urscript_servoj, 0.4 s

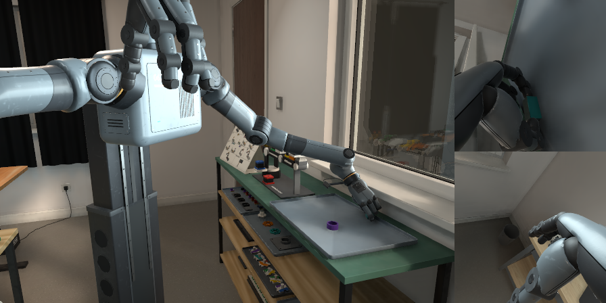R joints -1 82 41 103 -102 95 -165, 456 -440 521, 0 0 -100, 98 -18 0, 96, tips 17 -13 122, 29 106 123, 6 107 125, -18 107 121. L joints 22 40 -3 47 82 -47 -107, 607 522 12, 42 28 -87, -55 84 0, 16, tips 18 -23 107, 26 -68 109, 6 -44 72, -13 -40 64. Torso joints 801. Base. Camera 696 -714 515, -48 85 -21, 87 49 -2
servoj([-0.0106, 1.4270, 0.7082, 1.7906, -1.7739, 1.6579, -2.8810]) # right
rq_move(0) # right
set_thumb([0.017, -0.013, 0.122]) # right
set_index([0.029, 0.106, 0.123]) # right
set_middle([0.006, 0.107, 0.125]) # right
set_ring([-0.018, 0.107, 0.121]) # right
servoj([0.3768, 0.7001, -0.0475, 0.8278, 1.4343, -0.8165, -1.8705]) # left
rq_move(212) # left
set_thumb([0.018, -0.023, 0.107]) # left
set_index([0.026, -0.068, 0.109]) # left
set_middle([0.006, -0.044, 0.072]) # left
set_ring([-0.013, -0.040, 0.064]) # left
set_torso([0.801])
set_base([0.000, 0.000, 0.0000])

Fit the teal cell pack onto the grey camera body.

servoj([-0.0117, 1.4259, 0.7113, 1.7924, -1.7742, 1.6596, -2.8808]) # right
set_index([0.029, 0.106, 0.124]) # right
servoj([0.2884, 0.7155, -0.0481, 0.9746, 1.4020, -0.8050, -1.7781]) # left
rq_move(254) # left
set_thumb([0.018, -0.030, 0.105]) # left
set_index([0.025, -0.058, 0.106]) # left
set_middle([0.006, -0.044, 0.067]) # left
set_ring([-0.013, -0.040, 0.059]) # left
set_base([0.000, 0.000, 0.0001])
